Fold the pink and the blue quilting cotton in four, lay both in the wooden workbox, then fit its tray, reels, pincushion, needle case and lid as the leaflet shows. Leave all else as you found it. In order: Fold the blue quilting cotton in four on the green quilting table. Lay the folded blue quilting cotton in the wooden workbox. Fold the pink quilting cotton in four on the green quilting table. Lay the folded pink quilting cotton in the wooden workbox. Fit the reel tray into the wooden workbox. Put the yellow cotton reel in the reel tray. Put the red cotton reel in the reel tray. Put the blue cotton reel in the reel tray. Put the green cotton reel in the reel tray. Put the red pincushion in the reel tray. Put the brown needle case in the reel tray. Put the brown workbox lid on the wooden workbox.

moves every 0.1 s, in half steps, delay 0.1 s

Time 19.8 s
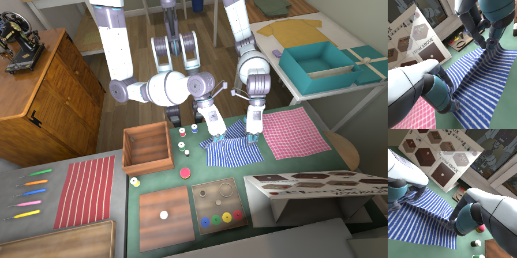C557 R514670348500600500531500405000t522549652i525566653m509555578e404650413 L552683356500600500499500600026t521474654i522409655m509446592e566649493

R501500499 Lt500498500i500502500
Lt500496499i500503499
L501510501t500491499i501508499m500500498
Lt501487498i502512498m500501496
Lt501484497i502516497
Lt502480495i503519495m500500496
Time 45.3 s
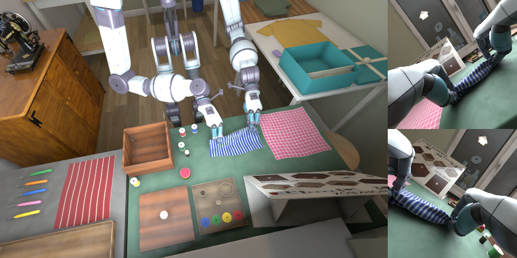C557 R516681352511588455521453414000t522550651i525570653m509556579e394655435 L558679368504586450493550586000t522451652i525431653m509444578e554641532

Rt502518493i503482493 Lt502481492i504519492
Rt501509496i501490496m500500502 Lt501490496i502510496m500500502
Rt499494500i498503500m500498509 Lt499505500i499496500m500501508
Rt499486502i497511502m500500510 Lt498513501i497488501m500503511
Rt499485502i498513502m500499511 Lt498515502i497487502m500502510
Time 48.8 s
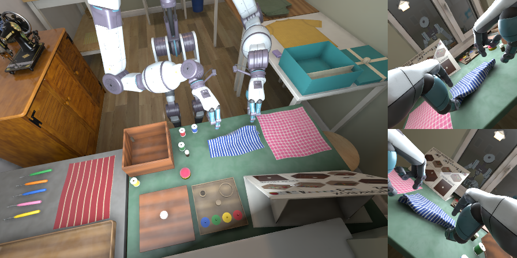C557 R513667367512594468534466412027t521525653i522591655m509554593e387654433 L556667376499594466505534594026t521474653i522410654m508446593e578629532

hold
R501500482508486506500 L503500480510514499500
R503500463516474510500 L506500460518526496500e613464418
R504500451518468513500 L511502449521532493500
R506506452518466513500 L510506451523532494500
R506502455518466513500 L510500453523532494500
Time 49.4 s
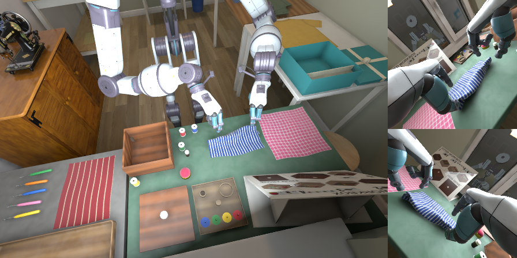C557 R513667363511596475545473415027t521525653i522591655m509554593e386650422 L557667371498596473517527595026t521474653i522410654m508446593e596624518

R503500458520468511500 L510498456521532496500
R503502458521468513500 L510500456521532496500
R504506456520466511500e499452411 L510506453521534496500
R507510453516466510500e497452421 L509510452518534496500
R504514453511464506500 L509514452511536497500
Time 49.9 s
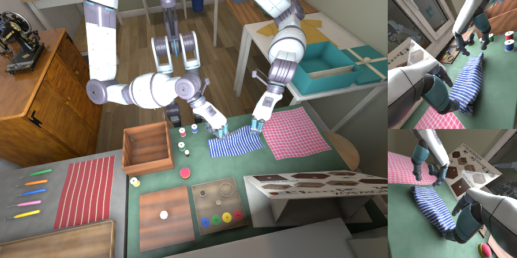C557 R515668351502600495573495432027t521525653i522591655m509554593e385639399 L559669359499600495548505588026t521474653i522410654m508446593e615612489

R506518455506462503500 L509516452506538500500
R506520458503464500500 L509520455501536501500
R503514472501478499500 L506514469501522501500
R500506489 L501506487500508500500
hold
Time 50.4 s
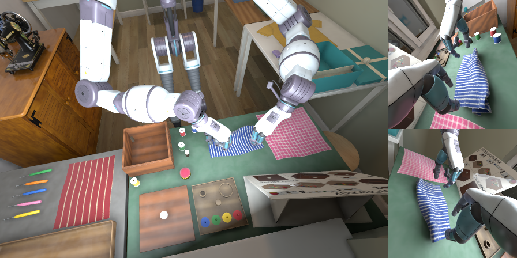C557 R516673340499600499590500456027t521525653i522591655m509554593e384630385 L562673348500600500571500570026t521474653i522410654m508446593e615613471

hold
hold
hold
L500502500
R499502501
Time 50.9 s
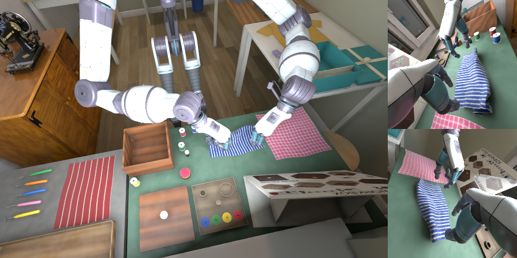C557 R516673341500600500590500456027t521525653i522591655m509554593e384630385 L561673348500600500572500570026t521474653i522410654m508446593e615613471

L500500503
hold
hold
hold
R503526500 L493522499
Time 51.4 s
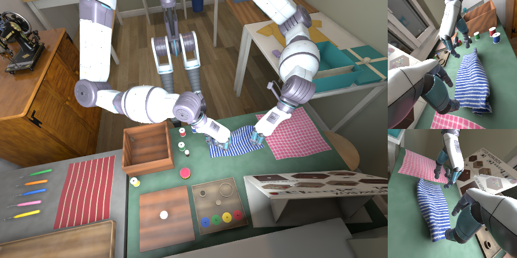C557 R516673341500600500590500456027t521525653i522591655m509554593e384630386 L561673348500600500572500570026t521474653i522410654m508446593e615613471

R506548500 L484540499
R504552501 L486544500
R503534497 L494532497
R503528500 L499530499
R501528501 L499528501
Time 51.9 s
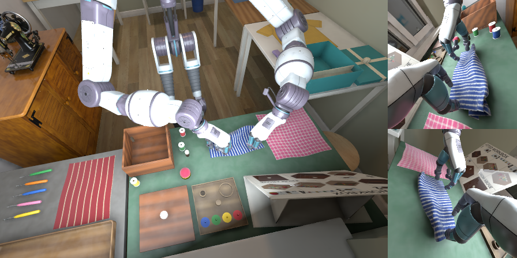C557 R517683341500600500590500456027t521525653i522591655m509554593e385632388 L559682347500600500572500570026t521474653i522410654m508446593e612617471

R500518500 L501516501
R499512501
hold
Lt501501500
Li500499501
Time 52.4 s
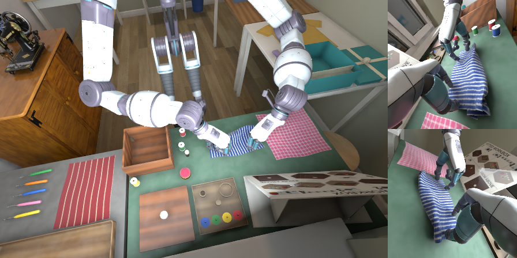C557 R517684341500600500590500456027t521525653i522591655m509554593e386633389 L559683347500600499572501570025t521474653i522410654m508446593e611618471

L500512500
Rt500503500i500498500 Lt501498500
R503512500t501504500i501496500 L499514501t500499500i500501500
R504512501t501509499i501491499m500500498 L497514500t501492499i501507499m500500499
R506512500t502518497i503483497m500499496 L494514500t501483497i502516497m500500496
R506512500t503526494i504475494 L493514501t503474494i504524494
Rt502523494i503478494m500500496 L494514503t502477494i504523494m500500496
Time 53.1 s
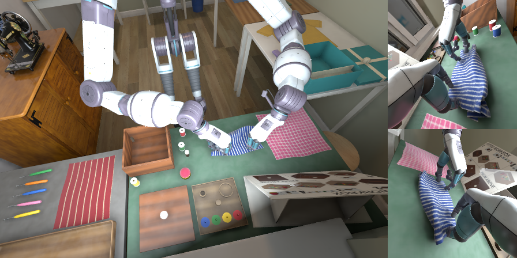C557 R518685341500600500590500456010t522536652i524579653m509554590e386633389 L558684347500600499572501570011t522464651i523418653m508446590e611618471

R504508501t502517495i502486495m500500496 L496510501t501485496i502517495m500500496
R506504500t501510498i501492498m500500496 L496506499t500492498i501508498m500500496
R506506500t501511497m500500496 L494506497t501490498i502509498m500500496
R506506500t501512497i502489497m500500496 L493508499t501489497i502511497m500500496
R506506500t501514496i502488496m500500496 L492508500t501487496i502512496m500500496
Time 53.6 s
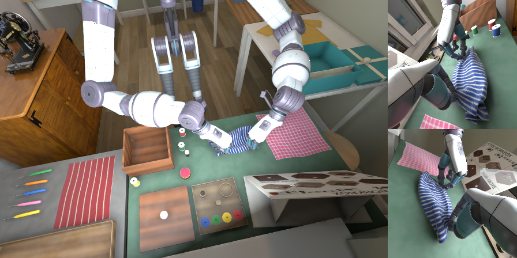C557 R519685341500600500590500456000t522548650i525568651m509554584e387634389 L557684347500600500572500570000t523451649i526432651m509446584e610619470

R507508501i502487496 L492510500t501486495i502513495m500500496
R507508501t501515495i502486495m500501498 L493510499t501485495i502514495m500499497
R507508501t502517494i503485494m500501498 L493510499
R507510501t502518494i503484494m500502498 L493510499t501484495m500499499
R507510501 L492510500i502514495
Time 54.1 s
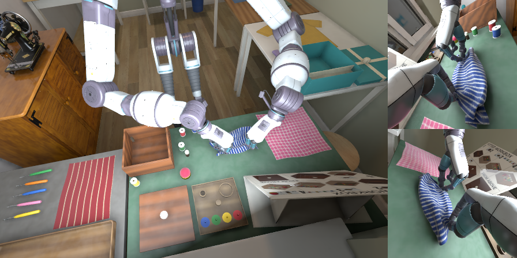C557 R520685341500600500590500456000t522548651i525567652m509555579e389634389 L556684347500600499572500570000t523452650i525433651m509445579e610619470

R507510501 L492512500t502483494
Rt502520493i503483493 Lt502482494i503516494
hold
hold
Ri501482492 Lt502481493i503516493
Li503517493
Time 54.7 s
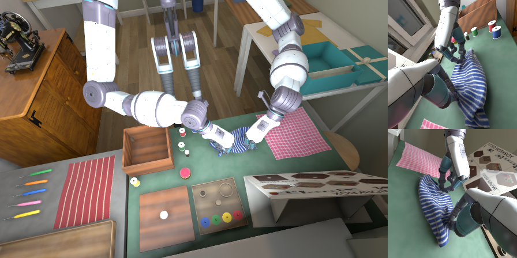C557 R521685341500600500590500456000t522549651i527567653m509556578e390634389 L555684347500600499572500570000t523452651i526433652m509444579e609619469

hold
Lt501481493
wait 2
Lt501480493
R501506499 L499508501
R500490500 L499494504
R500472503 L499476507i502518492
R499456507 L499456510t501480492i502519492
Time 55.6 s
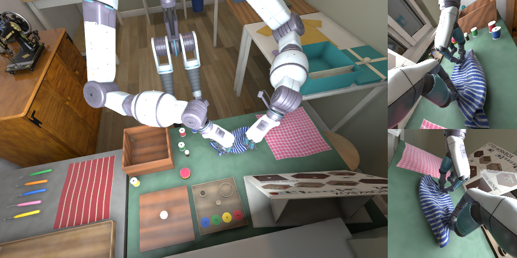C557 R522684342500600500590500456000t521549651i525567653m509556578e390634389 L554684347500600500572500570000t523451652i527433653m509444579e610619470

R496450516t504520492e492486486 L497448517
R494444523 L496446524
R496440527 L494440528
R496438530 L494436528i502519492
R494438531 L496438530
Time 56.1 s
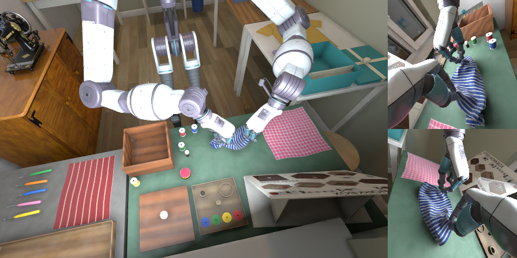C557 R521670346500600499590499456000t520549651i525567653m509556578e387632386 L553670352501600499572500570000t523451652i527433653m509444579e615613473

R494438531 L494438531t501479492
R494446528 L494446528i502520492e516476516
R497468517 L497470517
Li504520491
Lt502477491i504520491
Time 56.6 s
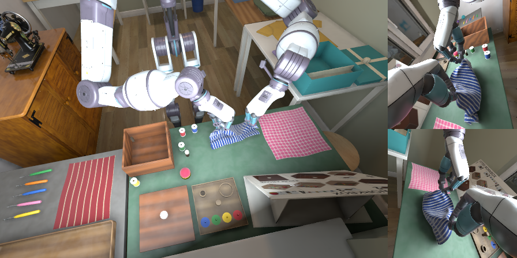C557 R519656353500600499590499456000t520549651i525567653m509556578e387630384 L552655359501600499572500570000t522452652i525434654m509444579e620606477

hold
L500500500
hold
hold
hold
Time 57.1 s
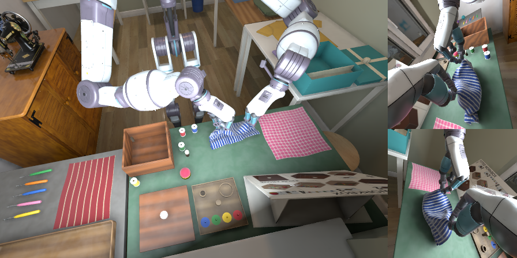C557 R520656353500600500590500456000t520549651i525567653m509556578e387630384 L552655359500600500572500570000t519448651i529435653m509444579e620606477

hold
Li500519491
hold
hold
Lt506485494i495515493
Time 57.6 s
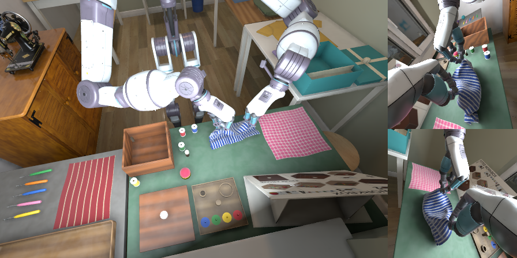C557 R520656353500600500590500456000t520549651i525567653m509556578e387630384 L552655359500600500572500570000t518444650i534439652m509444579e620606477

Li495511495
Li497509495
Li500507496
hold
R500498500 L500498500i501506497
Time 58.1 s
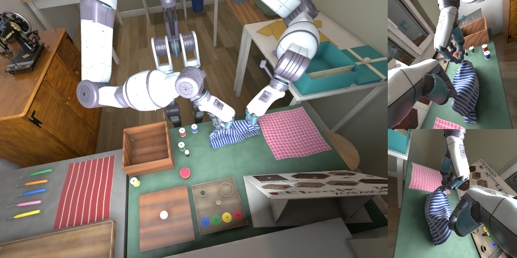C557 R520656353500600500590500456000t520549651i525567653m509556578e387630384 L552655359500600500572500570000t513436646i528448648m508444579e620606477

R499474504 L499472504
R497440511 L499440510
R499418516 L500420514
R497418517 L500418517
R497418517e516474465 L500418517
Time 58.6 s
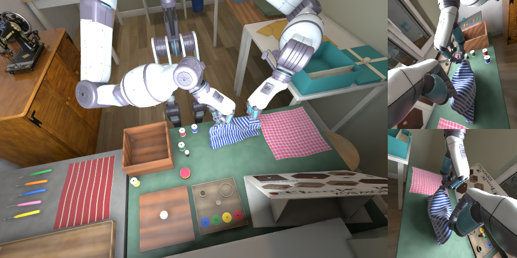C557 R519645355500600499590499456000t520549651i525567653m509556578e388628381 L552645360500600499572500570000t513436646i528448648m508444579e623602477

R497418517 L500418517
R496424527 L496424527
R494432540 L494432540
R491448554501498501500 L491450554
R490466564 L490466564
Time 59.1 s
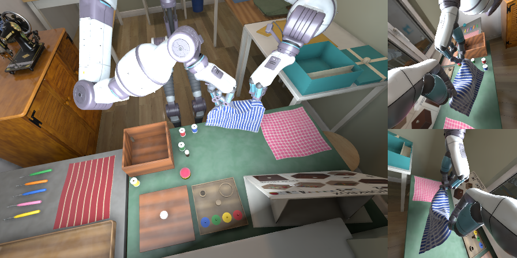C557 R518625361501600500590499456000t520549651i525567653m509556578e392622374 L552624367501600500572500570000t513436646i528448648m508444579e629590479

R487484569 L489482568
R489492568 L489490568e520428557
R493498547 L490496547e513448538
R497500520 L496500518e504478516
hold
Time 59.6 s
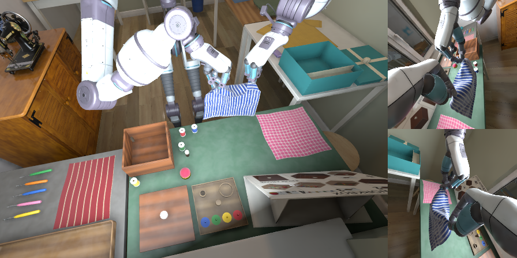C557 R515620377500600500590500457000t520549651i525567653m509556578e394624375 L549619383501600500572500570000t513436646i528448648m508444579e635573491

hold
L500502500
hold
R500496503
R500496503
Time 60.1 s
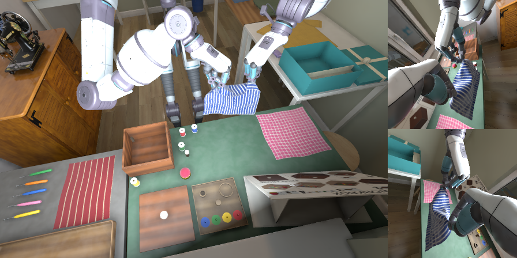C557 R515620377500600500590500457000t520549651i525567653m509556578e394624375 L549619383500600500572500570000t513436646i528448648m508444579e635573492

hold
hold
hold
hold
hold
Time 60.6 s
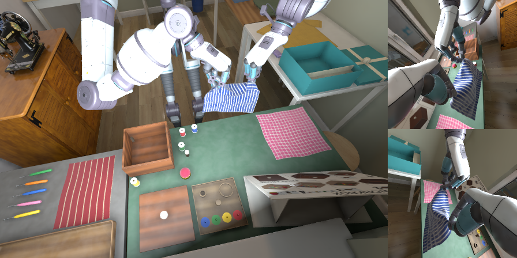C557 R515619378500600500590500457000t520549651i525567653m509556578e394624375 L549619383500600500572500570000t513436646i528448648m508444579e635573492

hold
hold
hold
hold
hold
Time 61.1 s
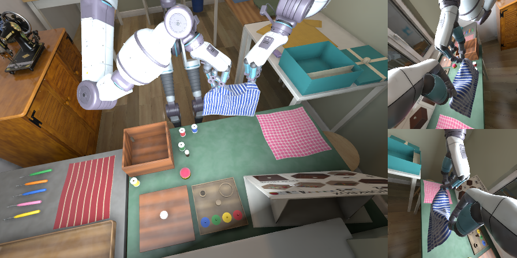C557 R515619378500600500590500457000t520549651i525567653m509556578e394624375 L549619384500600500572500570000t513436646i528448648m508444579e635573492

hold
hold
hold
hold
hold
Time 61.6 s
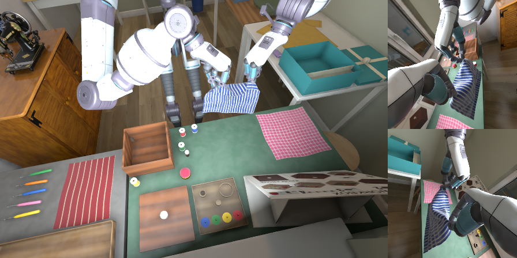C557 R515619378500600500590500457000t520549651i525567653m509556578e394624375 L549619384500600500572500570000t513436646i528448648m508444579e635573492

hold
hold
hold
R503526492 L501526493
R503550483 L503550483
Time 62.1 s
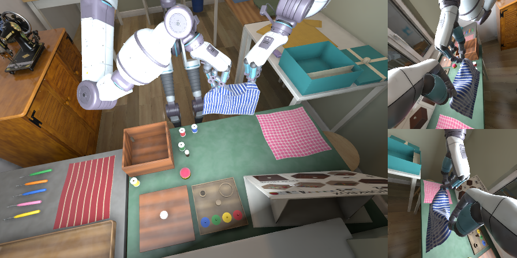C557 R515619378500600500590500457000t520549651i525567653m509556578e394624375 L549619384500600500572500570000t513436646i528448648m508444579e635573492

R504560473 L506560472
R506552463 L507552462
R507548456 L509550458
R509546452 L509546452
R509546449 L509544449
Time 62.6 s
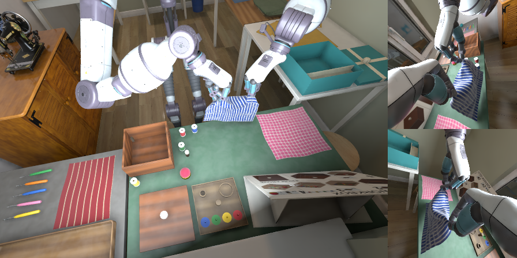C557 R516632371499600500590501457000t520549651i525567653m509556578e389626379 L550631377500600500572500570000t513436646i528448648m508444579e630587488

R509548446 L509546449
R509548446 L510548448
R509550446 L510550448
R509552446 L510550448
R509552446e497500497 L510550448
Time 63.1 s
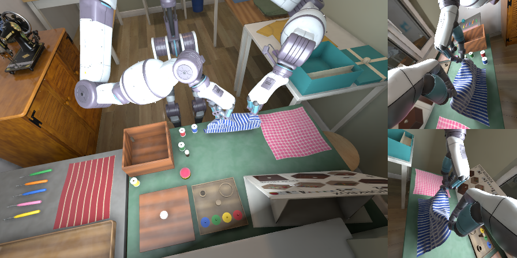C557 R519645356499600500590501457000t520549651i525567653m509556578e388627381 L553645362500600501572500569000t513436646i528448648m508444579e623601478

R509550446 L510552448
R509550446 L509552446
R510550448 L510550445
R510550445 L510550448
R510550445 L510550448
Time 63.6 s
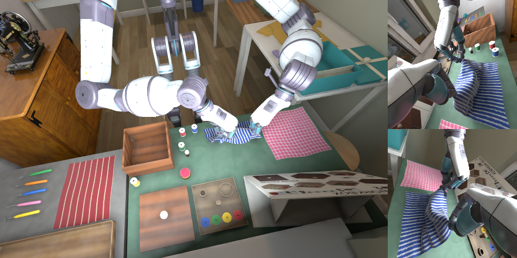C557 R521658343499600501590501457000t520549651i525567653m509556578e389627380 L555658349500600500572500569000t513436646i528448648m508444579e616611468

R510550448 L510550448
R510550448 L509550446
R510550448 L510550448
R510548451 L509548452
R509544458 L509544458
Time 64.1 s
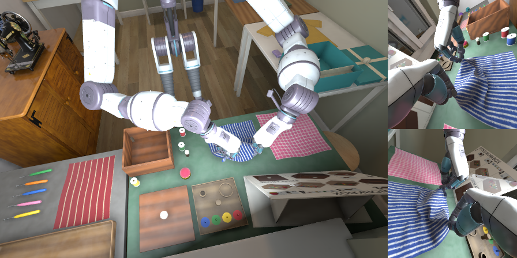C557 R524673328499600501590501457000t520549651i525567653m509556578e394627379 L558672334500600500572500569000t513436646i528448648m508444579e609618457

R506538463 L506538466
R504532473 L504534473
R503518486 L501520484
R501506496 L503506494
hold
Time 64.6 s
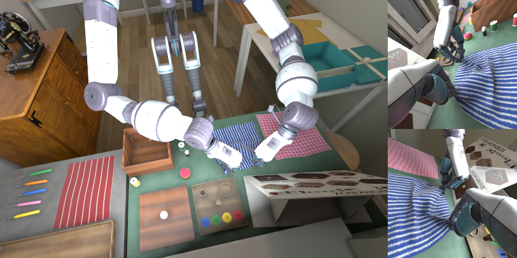C557 R525682319500600501590501457000t520549651i525567653m509556578e399628378 L559682325500600500572500569000t513436646i528448648m508444579e603622450

hold
hold
hold
R500502497
L500498500
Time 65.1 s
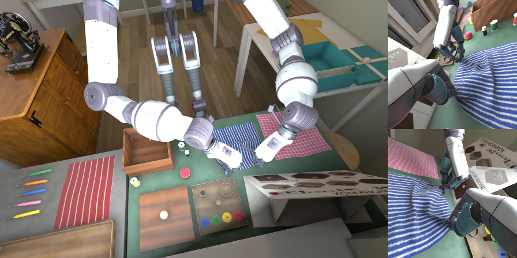C557 R525682319500600500590500457000t520549651i525567653m509556578e399628378 L559682325500600500572500570000t513436646i528448648m508444579e603622451

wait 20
Lt510493498
Rt503516495i502486495m500500502 Lt509497500i500501500m500501502
Rt502505499i501496499m500499506 Lt506509504i498490504m500501506
Rt501495501i499505501m500498511 Lt506519506i496480506m500500508
Rt501493502i499507502m500499507 Lt506521507i496478507m500501512
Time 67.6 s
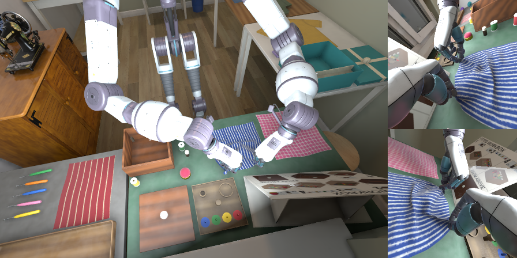C557 R525682319500600500590500457000t520548652i525568653m509555582e399628378 L559682325500600500572500570000t512438646i527447649m508445581e603622451

Rt501492502i499508502 Lt508524507i496474507
Rt500496501i499504501m500500503 Lt508518506m500501506
Rt500499500i500501500m500500503 Lt505504502i499496501
Ri500499500 Lt502498500i500503500m500500501
Rm500500503
